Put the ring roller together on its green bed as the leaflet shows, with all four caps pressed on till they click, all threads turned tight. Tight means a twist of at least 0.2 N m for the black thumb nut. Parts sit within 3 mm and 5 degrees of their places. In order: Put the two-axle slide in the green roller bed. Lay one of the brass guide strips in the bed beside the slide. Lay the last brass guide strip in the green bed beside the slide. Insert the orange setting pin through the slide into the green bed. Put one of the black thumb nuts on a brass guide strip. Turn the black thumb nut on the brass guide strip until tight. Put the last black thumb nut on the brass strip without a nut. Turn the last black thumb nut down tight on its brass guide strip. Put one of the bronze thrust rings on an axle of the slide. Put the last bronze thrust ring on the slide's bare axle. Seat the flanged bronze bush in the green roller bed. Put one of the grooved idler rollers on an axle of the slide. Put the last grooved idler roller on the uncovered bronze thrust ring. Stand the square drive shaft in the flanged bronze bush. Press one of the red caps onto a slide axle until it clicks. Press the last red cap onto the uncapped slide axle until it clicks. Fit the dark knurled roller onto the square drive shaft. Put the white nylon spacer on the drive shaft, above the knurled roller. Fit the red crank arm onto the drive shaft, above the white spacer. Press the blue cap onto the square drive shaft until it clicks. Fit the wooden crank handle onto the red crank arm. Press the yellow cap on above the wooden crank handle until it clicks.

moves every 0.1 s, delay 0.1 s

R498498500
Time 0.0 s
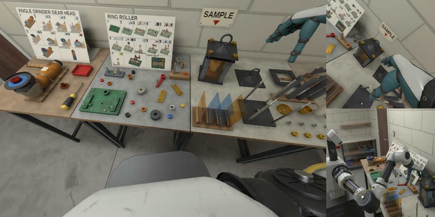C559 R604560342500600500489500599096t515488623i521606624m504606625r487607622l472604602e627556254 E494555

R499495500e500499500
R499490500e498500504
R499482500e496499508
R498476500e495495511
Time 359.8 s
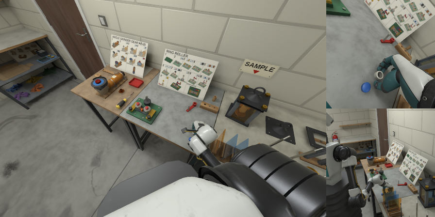C552 R553674330500600500514500599029t515523624i524567625m506567625r490540566l479539560e578626231 E478552

Rt500505500i500495500m500495500
Rt500505500i500495500m500495500
Rt500502500i500495500m500495500
Rt500504499i500498499m500498499
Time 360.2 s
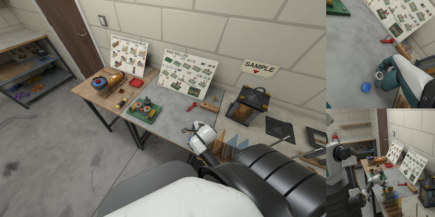C552 R553674330500600500514500599021t515526625i524562626m506562626r490540566l479539560e578626231 E478552

Rt501512497i499497498m500497498r500501498l500501498
Rt502519495i499494498m500494497r500500497l501500497
R499498501i499493498m500493497r500500497l501500497
R499496501t501517495i498491497m500491496r500500497l501500497
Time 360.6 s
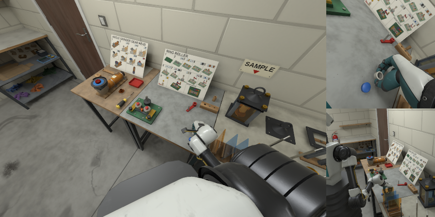C552 R553674330500600500514500599019t515528624i524563625m506562625r490540564l479539558e578626231 E478552

R498492501i498490497r500500497
R496486502500499500500r500500497l500500498
R488477509500496500500r500500497l500500498
R475467520500490500500
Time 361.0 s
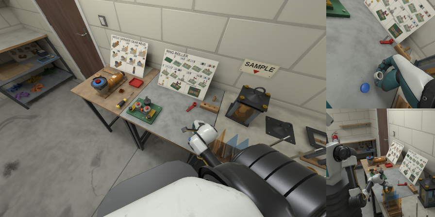C552 R552671331500600500513500599019t515528624i524562625m506562625r490540560l479539555e579627233 E478552

R463463529500486500500i498491497r500501497l500501498
R457464535500483500500
R455467536499482500500
R454469537500482500500r500501499l500501499
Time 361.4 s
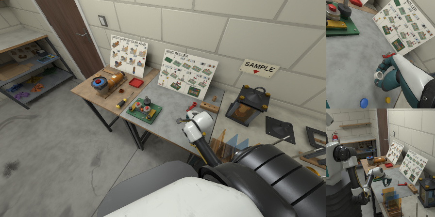C552 R538657342500600500494500600019t515528624i524562625m506562625r490541557l479540552e564634249 E478552

R453472537500483500500
R453475537500484500500
R451477537500485500500r499501499l500501499
R450481537500487500500
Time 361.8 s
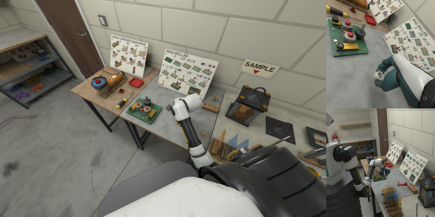C553 R520647357500600499471501596019t515528624i524562625m506562625r490541557l478541551e542634269 E478552

R449483537500487500500
R449485537501487500500
R448487535501486501500
R446490534501486501500
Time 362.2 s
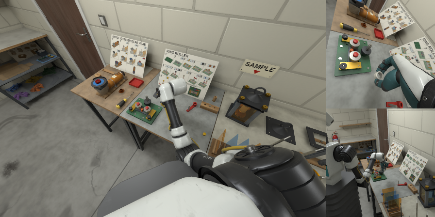C553 R500641372501600499453501588019t515528624i524562625m506562625r490542556l478542551e524626284 E478552

R447496531501486501500
R448503528501487500500
R457508522501489500500
R471508514501493501500
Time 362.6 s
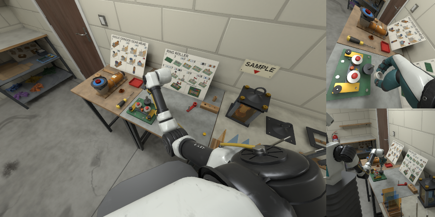C553 R479640384501600499437501578019t515528624i524562625m506562625r490542556l478542551e512615295 E478552

R485506506501496501500
R495502501
hold
R500499499
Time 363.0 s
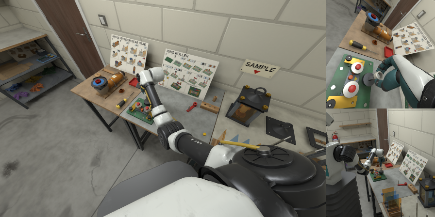C553 R473643387500600500433500574019t515528624i524562625m506562625r490542556l478542551e511613297 E478552

hold
hold
R499500498
R499502497500500501500
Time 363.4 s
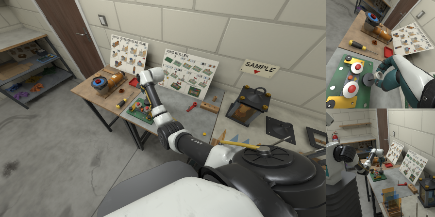C553 R473643387500600500433500574019t515528624i524562625m506562625r490542556l478542551e511613296 E478552

R499504497
R500504498
R500505499
R500505499
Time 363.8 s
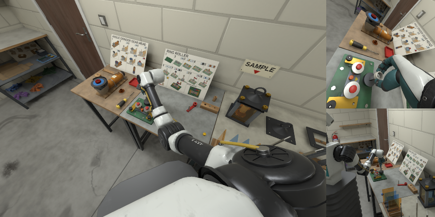C553 R473645387499600500433499574019t515528624i524562625m506562625r490542556l478542551e511614296 E478552

R499505499
R499504499
R499504498
R500504498
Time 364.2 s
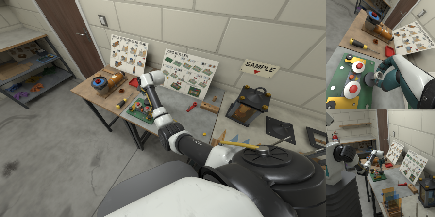C553 R473648387499600500433500574019t515528624i524562625m506562625r490542556l478542551e512614296 E478552

R500505499
R499504499
R499504499
R499504498
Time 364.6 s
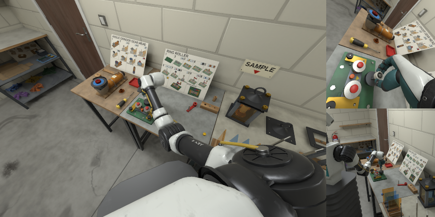C553 R473650387499600500433500574019t515528624i524562625m506562625r490542556l478542551e512615295 E478552

R500505499
R500504499
R500504499
R499505498
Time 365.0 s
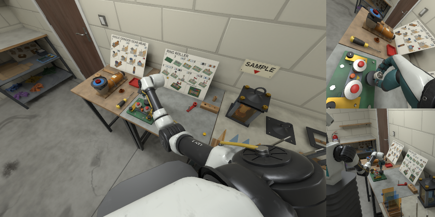C553 R473652387499600500433499574019t515528624i524562625m506562625r490542556l478542551e512615295 E478552

R499505498
R499504499
R500504499
R500504499
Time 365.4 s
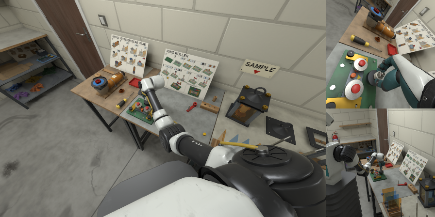C553 R473655387499600500433500574019t515528624i524562625m506562625r490542556l478542551e512615295 E478552

R500505498
R499505499
R499505499
R499503499
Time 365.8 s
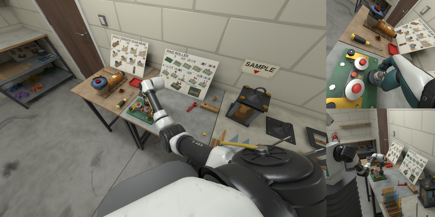C553 R473658387499600500433500574019t515528624i524562625m506562625r490542556l478542551e513616295 E478552

R500501498
hold
hold
hold
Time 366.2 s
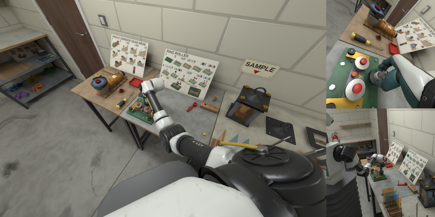C553 R473659387499600500433499574019t515528624i524562625m506562625r490542556l478542551e513616294 E478552

hold
R499498499t502511497i499494498m499494498r500501500
Rt500503500i500499500m500499500r500501500
R499497499t500499500i500502500m500502500r500499500
R500495499t500497500i500504500m501504500r500499500
R500490499t500494500i500508500m500508500r500499501l500500501
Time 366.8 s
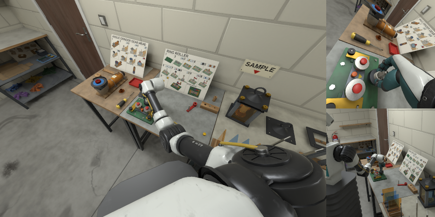C553 R473658387499600500433500574023t515526625i524564625m506564625r490542556l478542551e513616294 E478552

R499483499t500490500i500512500m500512500r500499504l500498504
R499473499t500494500i500509500m500509500l500499503
R501465499500501500500i500504500r500499506l500499504
R512463499500509500500l500500503
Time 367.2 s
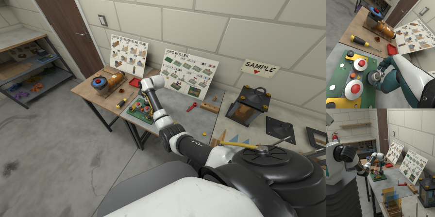C553 R473651387499600500433499574042t515518625i524575625m506575625r490541560l478541554e512615295 E478552

R524469500500518500500r500500504l500500503
R537486501500528500500r500500502l501500502
R546500503500534500500r500500502
R551511503500537499500r500500502l501500501
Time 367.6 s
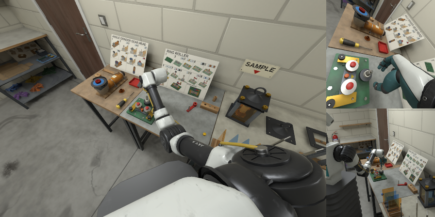C553 R486643388499600500463499593042t515518625i524575626m507576625r490540565l478540558e515618293 E478552

R552513503500536499500l500499501
R554515503500536499500
R557515504500536499500l500499501
R559516505500534499500
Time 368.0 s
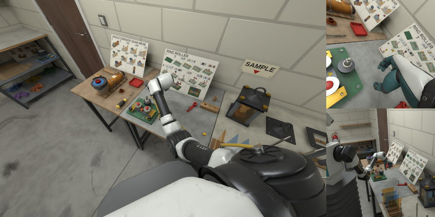C553 R508649390499600501512500599042t515518625i524575626m507576625r490540566l478539559e523623291 E478552

R560517505500532500500
R561517505500529500500
R561516505500527499500
R561515503500523499500
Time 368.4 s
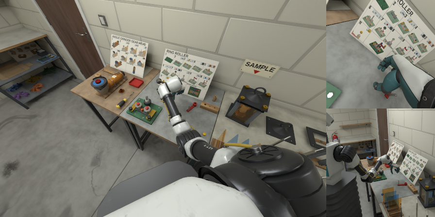C553 R533656393499600500551500586042t515518625i524575626m507576625r490540566l478539559e535623293 E478552

R560516500500520499500
R559517495500515500500
R554517490500512500500
R540514489500509500500
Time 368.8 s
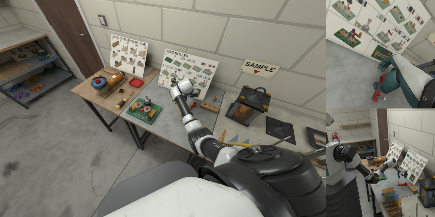C553 R554663392499600500568500573042t515518625i524575626m507576625r490540566l478539559e549623293 E478552

R524510491500507499500
R510504494500504499500
R502500497
hold
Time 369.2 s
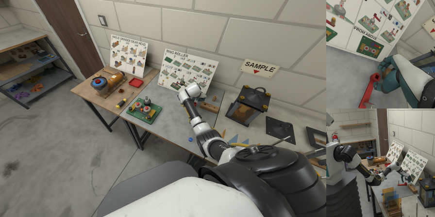C553 R563667389500600500574500567042t515518625i524575626m507576625r490540566l478539559e552624292 E478552

hold
hold
R500506498t500505500i500495500m500495500
R499513497
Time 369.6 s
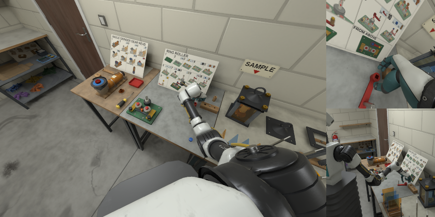C553 R563668390500600500574500567040t515519625i524574626m507574625r490540566l478539559e552624292 E478552

R499514497t500505500i500494500m500495500
R499508499t500505500i500494500m500495500
R499504499t500505500i500494500m500495500
Rt500505500i500494500m500495500
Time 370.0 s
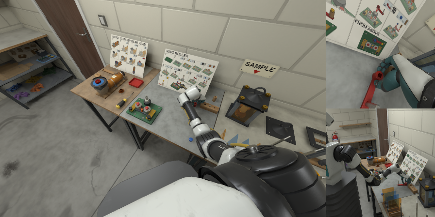C553 R563672389500600500574500567027t515525625i524566626m506567625r490540566l478539559e551624291 E478552

Rt500499500i500499500m500495500
Rt500506499i499496499m500498499
Rt501516495i499492497m499494497r500500497l501500498
Rt502526492i498488496m499490495
R500496499t503527491i498487496m499489495r500500497l501501497
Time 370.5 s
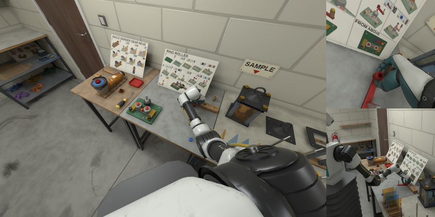C553 R563672389500600500574500567023t515527624i524564625m506565625r490540565l479539558e551624291 E478552

R500493499m500489495r500500497
R500488499500500500500i498487496r500500497l501500498
R496483499m500489496r500500497l500500498
R483476502500496500500r500500497l500500498
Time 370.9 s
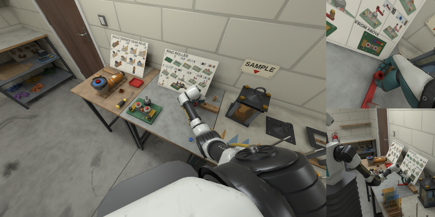C553 R563670389500600500574500567022t515528624i524564625m506565625r490540561l479540555e552624291 E478552

R467470507500492500500
R453467510500487500500r500501497l500501498
R444467510500483500500
R439467508500477500500
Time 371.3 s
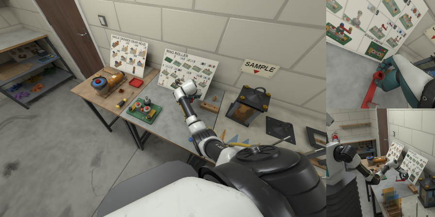C553 R549659392500600500565500576022t515528624i524564625m506565625r490540558l479541553e542623294 E478552

R438469504500471500500r500501499l500501499
R440472499500465500500
R444476496500462501500
R444479494500460501500r499501499
